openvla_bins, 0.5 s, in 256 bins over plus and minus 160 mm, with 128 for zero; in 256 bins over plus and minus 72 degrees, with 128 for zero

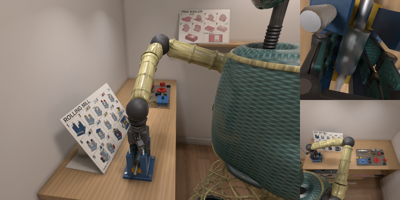R -45 245 759, 1 90 44, -99 -5 13, 44. Base. Camera 624, -1 -90 -44

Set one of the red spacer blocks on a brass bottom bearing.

127 70 100 128 128 128 100 128 128 128
